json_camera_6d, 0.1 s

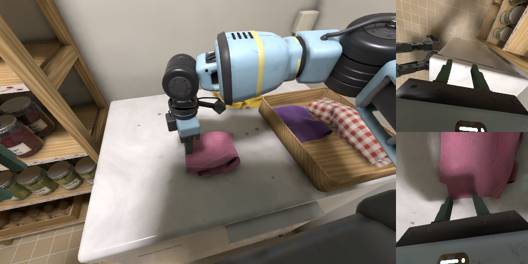R -34 33 472, -1 67 74, 29 71 -64, 46. L -328 82 279, 0 67 74, -26 -72 65, 44. Base. Camera 392, 0 -67 -74
{"right": {"position": [-0.034, 0.033, 0.472], "rotation": [0.958, -0.204, 0.199, 0.285, 0.710, -0.644], "gripper": 0.046}, "left": {"position": [-0.328, 0.082, 0.279], "rotation": [-0.967, 0.191, -0.171, -0.256, -0.717, 0.649], "gripper": 0.044}, "base": [0.000, 0.000, 0.000]}

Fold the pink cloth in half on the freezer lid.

{"right": {"position": [-0.034, 0.035, 0.474], "rotation": [0.958, -0.200, 0.204, 0.285, 0.718, -0.636], "gripper": 0.046}, "left": {"position": [-0.328, 0.082, 0.279], "rotation": [-0.967, 0.191, -0.171, -0.256, -0.717, 0.649], "gripper": 0.044}, "base": [0.000, 0.000, 0.000]}
